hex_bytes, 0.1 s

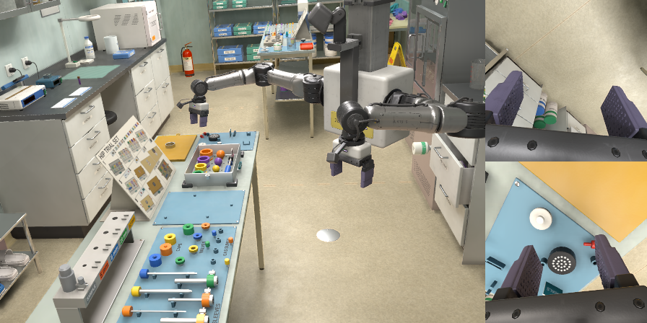R -278 760 2158, -12 99 -12, -67 0 74, 64. L 255 600 1165, 0 100 0, -62 0 78, 94. Base. Camera 864, -3 42 91, 100 8 0

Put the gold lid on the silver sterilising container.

91D85B8497C4843911514800800800800800800000800800800
